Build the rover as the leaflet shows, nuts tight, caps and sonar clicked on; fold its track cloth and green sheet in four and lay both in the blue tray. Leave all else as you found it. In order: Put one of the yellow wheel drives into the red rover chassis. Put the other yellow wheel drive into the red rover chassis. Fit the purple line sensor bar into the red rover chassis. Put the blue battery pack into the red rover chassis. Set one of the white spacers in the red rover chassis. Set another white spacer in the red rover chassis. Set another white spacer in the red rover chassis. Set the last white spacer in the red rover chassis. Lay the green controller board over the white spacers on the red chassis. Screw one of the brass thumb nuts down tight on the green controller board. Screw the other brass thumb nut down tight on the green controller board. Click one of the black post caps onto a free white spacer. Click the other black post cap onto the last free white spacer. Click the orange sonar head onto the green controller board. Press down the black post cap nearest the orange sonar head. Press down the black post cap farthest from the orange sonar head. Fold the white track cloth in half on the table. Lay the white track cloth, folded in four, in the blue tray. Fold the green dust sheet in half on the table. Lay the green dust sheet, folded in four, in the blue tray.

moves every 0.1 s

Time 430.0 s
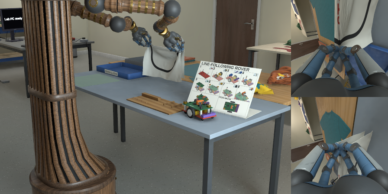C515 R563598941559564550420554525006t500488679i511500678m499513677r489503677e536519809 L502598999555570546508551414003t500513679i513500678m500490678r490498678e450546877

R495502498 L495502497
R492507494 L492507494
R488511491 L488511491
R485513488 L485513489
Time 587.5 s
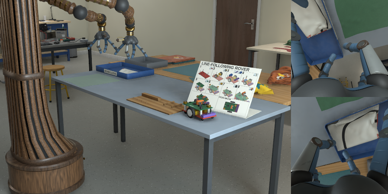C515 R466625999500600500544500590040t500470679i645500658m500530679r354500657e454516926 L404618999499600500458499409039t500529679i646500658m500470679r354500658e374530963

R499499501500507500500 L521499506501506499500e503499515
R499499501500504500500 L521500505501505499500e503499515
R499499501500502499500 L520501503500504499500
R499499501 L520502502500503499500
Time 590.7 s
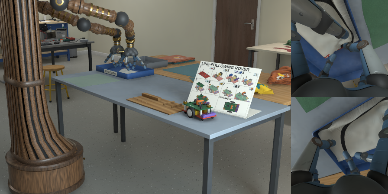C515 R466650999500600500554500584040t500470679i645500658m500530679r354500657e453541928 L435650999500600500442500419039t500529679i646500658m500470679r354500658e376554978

R499499499
hold
hold
L498500500
hold
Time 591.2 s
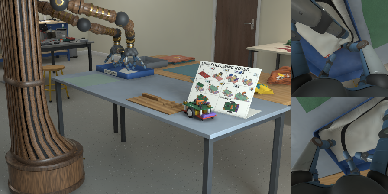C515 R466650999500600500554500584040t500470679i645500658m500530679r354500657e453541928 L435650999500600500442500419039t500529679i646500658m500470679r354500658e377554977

hold
hold
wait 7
R500504500 L499504500
R501509500 L500510499
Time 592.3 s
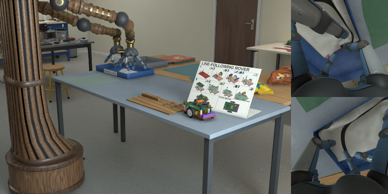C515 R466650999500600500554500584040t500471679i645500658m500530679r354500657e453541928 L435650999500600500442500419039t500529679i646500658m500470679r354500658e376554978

R501511499 L501512499
R500511499 L501511500
R500511499 L501510499
R500511499 L500511499
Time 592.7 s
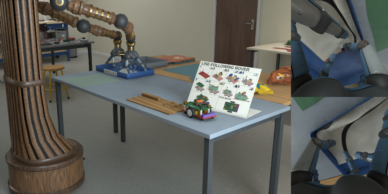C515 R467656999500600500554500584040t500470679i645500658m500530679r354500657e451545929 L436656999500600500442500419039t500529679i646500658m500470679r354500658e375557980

R499511500 L499511499
R499511500 L499511500
R499511499 L499511500
R499510499 L499510499
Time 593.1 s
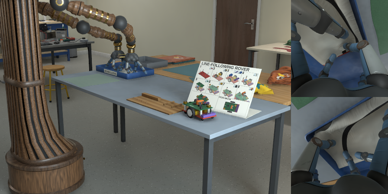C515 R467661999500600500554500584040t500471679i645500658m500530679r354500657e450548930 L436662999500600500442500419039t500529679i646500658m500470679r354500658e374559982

R499505499 L499506499
R499501500
Rt500499500e498498507 L498500500
hold
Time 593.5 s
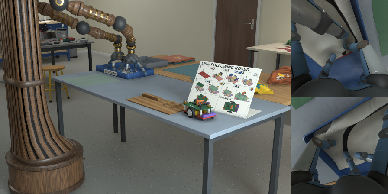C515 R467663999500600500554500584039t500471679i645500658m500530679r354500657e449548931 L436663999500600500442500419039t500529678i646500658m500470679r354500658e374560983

Lt500501501
hold
R499500500 L499500501
R500500502 L500500502
R501500503 L501500503t500501500
